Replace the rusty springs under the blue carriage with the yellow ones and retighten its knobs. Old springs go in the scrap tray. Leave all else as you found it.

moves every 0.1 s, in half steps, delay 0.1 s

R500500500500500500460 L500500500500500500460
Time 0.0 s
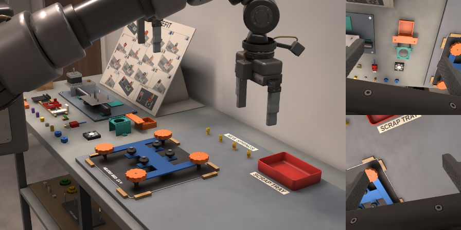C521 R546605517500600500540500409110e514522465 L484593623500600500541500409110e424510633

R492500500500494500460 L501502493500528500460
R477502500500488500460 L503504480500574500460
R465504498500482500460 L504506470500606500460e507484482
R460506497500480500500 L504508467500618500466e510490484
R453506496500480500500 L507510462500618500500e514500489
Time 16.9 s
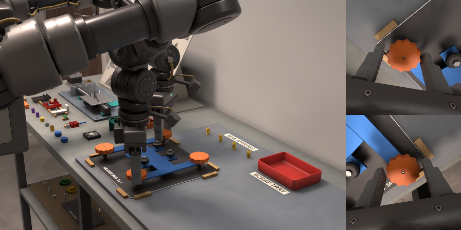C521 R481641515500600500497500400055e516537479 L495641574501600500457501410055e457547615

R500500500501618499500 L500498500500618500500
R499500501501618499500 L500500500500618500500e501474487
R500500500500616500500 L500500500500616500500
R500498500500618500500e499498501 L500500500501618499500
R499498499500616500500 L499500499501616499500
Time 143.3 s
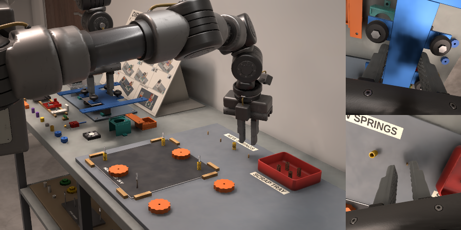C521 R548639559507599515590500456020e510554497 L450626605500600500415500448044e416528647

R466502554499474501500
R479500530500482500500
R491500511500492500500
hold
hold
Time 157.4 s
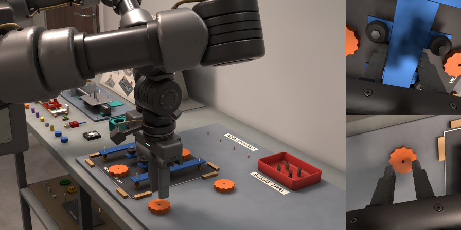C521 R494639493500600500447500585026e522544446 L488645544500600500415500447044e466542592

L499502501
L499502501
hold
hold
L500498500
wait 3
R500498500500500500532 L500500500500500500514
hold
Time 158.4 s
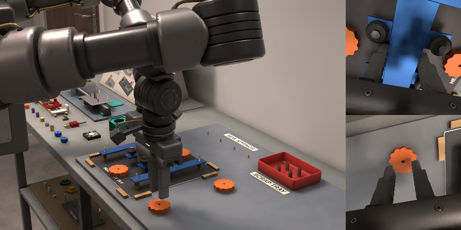C521 R494639493500600500447500585026e522544446 L488645544500600500415500447044e466543592

R500500500
hold
hold
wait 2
L499498501
L499494501
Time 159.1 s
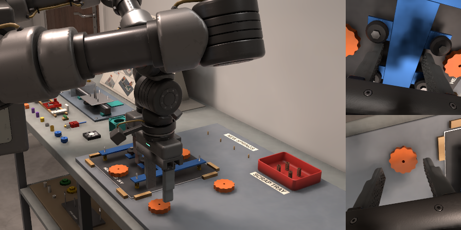C521 R494639493500600500447500585058e522544446 L488645544500600500415500447058e466543592

L499486501
L499478499
L499468499
L503460500
L521458513
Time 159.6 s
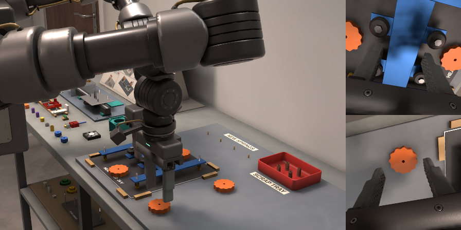C521 R494639493500600500447500585058e522544446 L488640544500600500415500447058e465540593

L542464529500502500500
L568478543500502500500
L579494551e500498497
L570510546500502500500
L552518533
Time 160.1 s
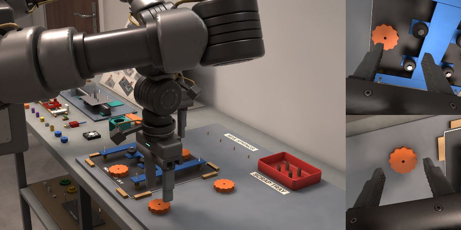C521 R494639493500600500447500585058e522544446 L501634553500600500415500448058e464536594

L527516516500502500500
hold
hold
hold
R500516500 L499518499
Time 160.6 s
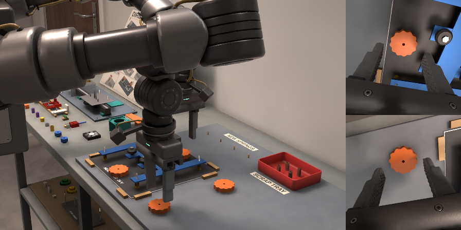C521 R494639493500600500447500585058e522544446 L506637556500600500414500449058e465538593

R500530500 L499536499
R500538500 L500542500
R500534500 L501536501
R497528500 L500526500
R497518500 L499520499
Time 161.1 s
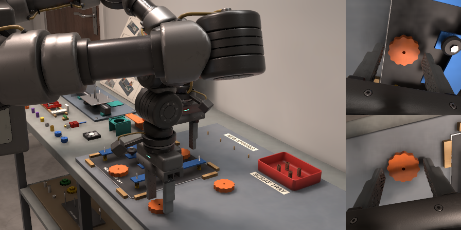C521 R494646493500600500447500585058e523550447 L506645556500600500414500449058e466544593

L500512500
R500502500 L500510500
hold
hold
hold
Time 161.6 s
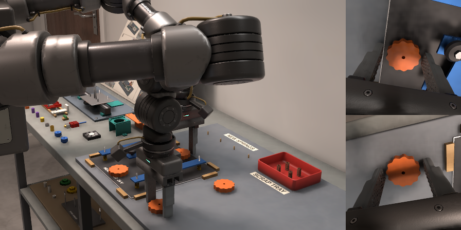C521 R494648493500600500447500585058e523552448 L506647556500600500414500449058e467546592

R500500500500500500480 L499500501500500500480
hold
hold
hold
L500498500
R500494500 L500492500
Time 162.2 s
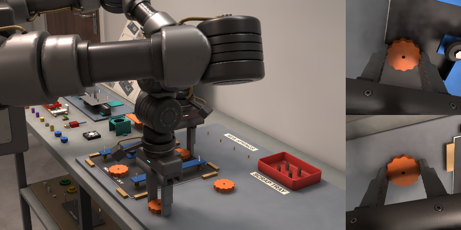C521 R494648493500600500447500585046e523552447 L506647556500600500414500449046e467546592

R500488500500500500490 L500486500
R499480501 L499476499
R499474501500492500500 L499466499500498500500
R499466501500458500500 L499460501500488500500e493468504
R497460503500418500500 L496462507500478500500
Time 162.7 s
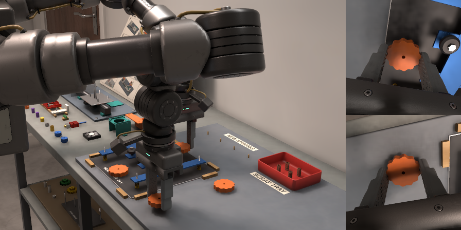C521 R494644493500600500443500582046e523549447 L506642556500600500415500448046e466543593

R494458511500394500500e494460508 L493466513500472500500
R489460517500388500500e493462518 L487470518500470500500
R480466531500388500500e494466534 L481476527500468500500
R474474542500388500500 L477482534500468500500
R470486549500388500500 L474490539500470500500
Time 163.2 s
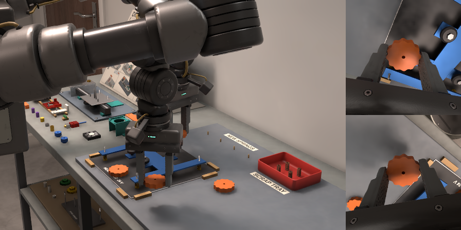C521 R492635496500600500401500516046e522540450 L504635559500600500428500431046e463538598

R470494552500390500500 L471496542500470500500
R469500551500390500500 L473500541500470500500
R469502551501390501500e487500566 L476502535500470500500
R474504542501390501500e487500555 L480504528500470500500
R480504531501390501500e491502537 L483506523500470500500
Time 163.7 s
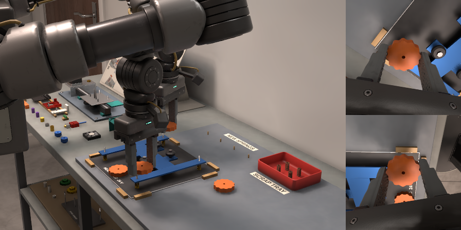C521 R484634510500600500437500422046e520540467 L497634570501600500451500413046e459538609

R486510523500390500500e494510531 L487510518500470500500
R490514518501396499500e496510527 L491512514499472501500
R494510511501430499500 L494510508499482501500
R497504503500470500500
hold
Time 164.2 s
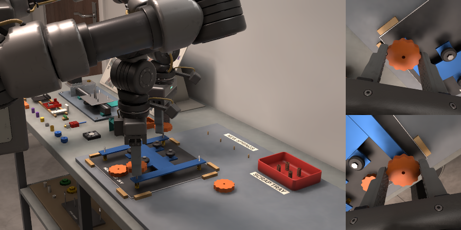C521 R481636515500600500510500400046e518541475 L494636574500600500471500404046e456541614

hold
R500500500500500500500
hold
hold
R500502500
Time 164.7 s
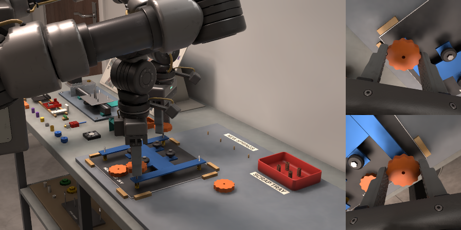C521 R481636515500600500511500401046e518541475 L494636574500600500471500404046e456541614

R500506500 L499504499
R500510500 L499510499
R499512501 L499512499
R499512501 L500512500
R500510500 L499512501
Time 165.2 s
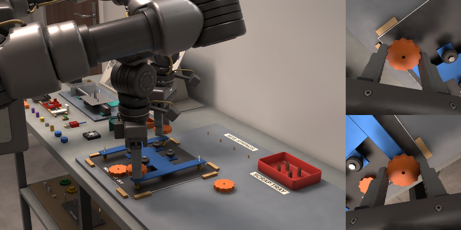C521 R481638515500600500511500401046e518543475 L494638573500600500470500404046e457542614

R500512500 L499514501
R500512500 L500512500
R499510499 L500508500
hold
hold
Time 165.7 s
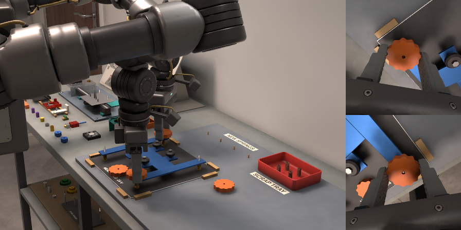C521 R481640515500600500511500401046e519545476 L494641574500600500470500404046e457544614

R500500500500546500500 L500500500500546500500e500486494
R500500500500592500500 L500500500500592500500
R500500500500618500500 L499500499501618499500
R500500500500620500500 L499500499501620499500e501472484
R499500501500620500500 L499500499501620499500
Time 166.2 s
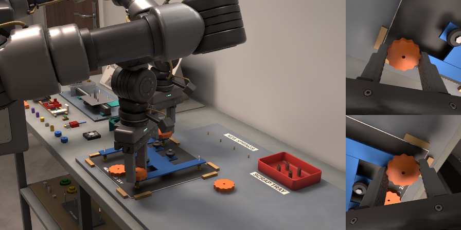C521 R481641515500600500453500412046e519546475 L494641574500600500422500438046e457541613

R500500500500620500500e499498501 L499500499501622499500
R500500500500620500500 L497500497501620499500
R500500500500620500500 L497500497501620499500
R500500500500622500500 L497500497501622499500e500490494
R500500500500622500500 L497500497500622500500
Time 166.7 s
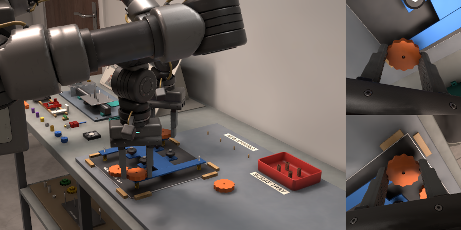C521 R481641515500600500400500496046e519547475 L495641574500600500407500536046e458535609

R500500500500622500500e496484507 L497500497500622500500e499502501
R500500500500622500500e493472507 L496500499500622500500
R500500500500622500500 L496500499500622500500e499504504
R500500500500622500500 L496500499500622500500
R500500500500620500500 L499500499500622500500e500504503
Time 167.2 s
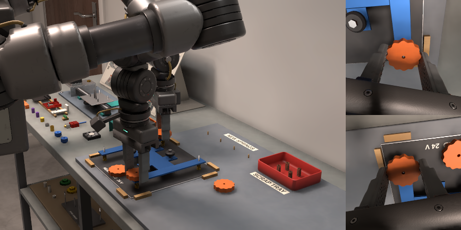C521 R481641515500600500447500585046e518544476 L495641574500600500484500599046e458534608

R500500500500620500500 L497500500500622500500
R500500500500622500500e500500503 L497500500500622500500e499504504
R500500500500622500500 L497500500500620500500
R500500500500622500500 L497500500500620500500e500508506
R500500500500620500500 L499500501501620499500
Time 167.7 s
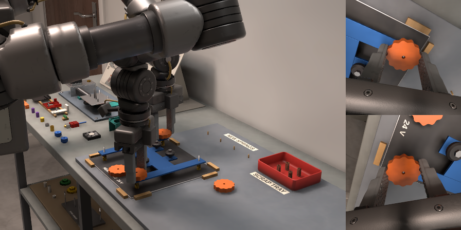C521 R481641515500600500546500589046e518544476 L494641573500600500577500563046e458534608

R500500500500620500500 L499500501500622500500e499502504
R500500500500622500500 L499500501501622499500e500500500
R500500500500620500500 L499500501501620499500
R500500500500614500500e500498500 L501500501501614499500
R500500500500576500500 L501500501501576499500
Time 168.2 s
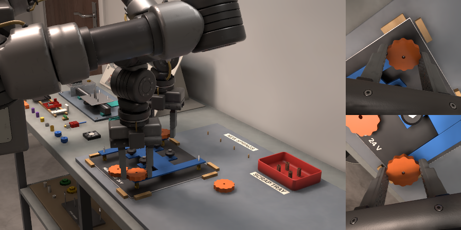C521 R481641515500600500600500506046e519545476 L494641573500600500594500466046e458534608

R500500500500532500500
hold
hold
R500500500500500500510 L501500501501500499510
L501500501501500499509
hold
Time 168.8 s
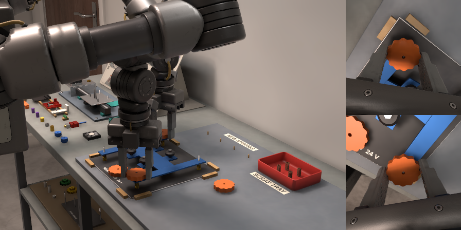C521 R481641515500600500598500482046e518545476 L494641573500600500583500445046e458532606

hold
R499500501500492500500 L500500500500492500500
R499500501500456500500 L499498499500456500500
R500500500500414500500 L499498499500414500500
R500500500500390500500 L500500500500390500500
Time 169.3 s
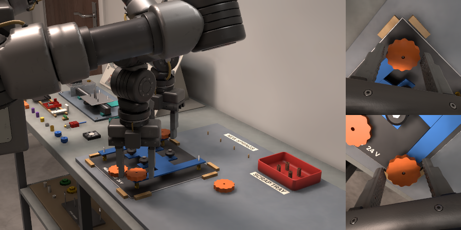C521 R481641515500600500600500502056e518545476 L494641573500600500592500462055e458533607

R500500500500384500500e499494501 L501500501499384499500
R500500500500382500500 L500500500499384499500
R500498500500382500500 L500500500500382500500
R499498499500384500500 L500500500500382500500
R499500499500384500500e499494501 L500500500500382500500e499520510
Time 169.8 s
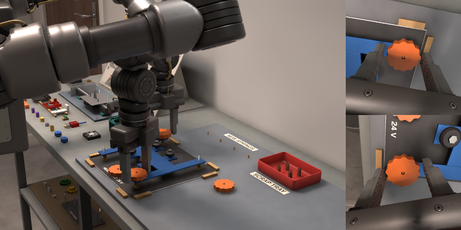C521 R481641515500600500553500585056e518545476 L494641574500600500583500556055e458539612

R500500500500382500500 L500500500500384500500
R500500500500382500500 L500500500500384500500
R500498500500384500500 L500500500500384500500
R500500500500384500500e500494500 L499500499500384500500
R500500500500384500500 L500500500500382500500
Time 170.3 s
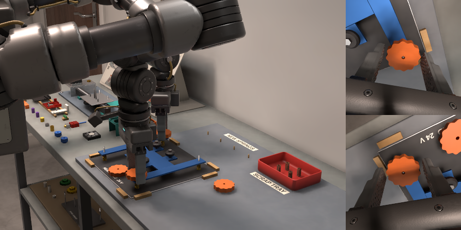C521 R481641515500600500457500590056e518544476 L494641574500600500496500600055e457545614

R500500500500384500500 L500500500500384500500e500508503
R500500500500384500500 L499500501500384500500e500498500
R500500500500382500500 L499500499500384500500e500498500
R500500500500382500500 L499500499500382500500e499494501
R500500500500384500500 L500500500500382500500
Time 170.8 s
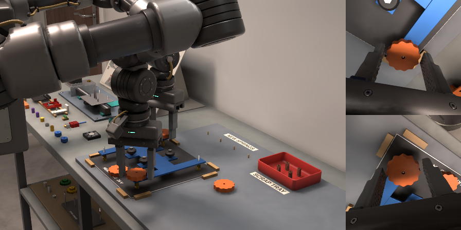C521 R481641515500600500402500522056e518543477 L494641574500600500419500559055e457547615

R500500500500382500500 L500498500500382500500e500500500
R499500499501382501500 L500500500500384500500e500498500
R499498499501384501500 L500500500499384499500e499498501
R500498500500384500500 L499500499500384500500e500500500
R500500500500382500500 L499500499500382500500e500498500
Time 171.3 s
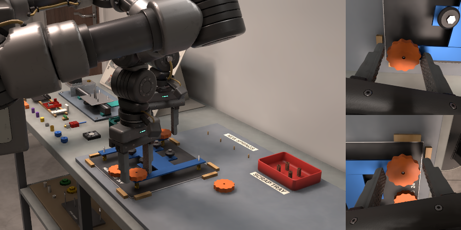C521 R481641515500600500437500423056e518543476 L494641574500600500411500454055e457547615

R499500501500382500500 L500498500500382500500
R500500500500382500500e497494503 L499500501500382500500e499498501
R500500500500392500500 L500500500497392500500e499498501
R500500500500430500500 L500500500499430499500
R499500499500470500500 L500500500500468500500
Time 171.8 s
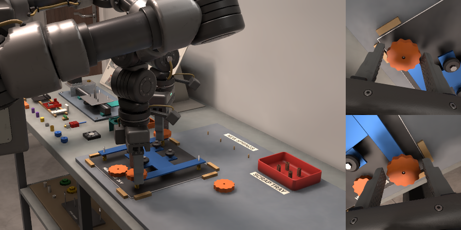C521 R481641515500600500528500404056e518542477 L494641574500600500487500401055e457547615

hold
R500500500
R500500500500500500500
hold
hold
R500500500500500500482 L500500500500500500483
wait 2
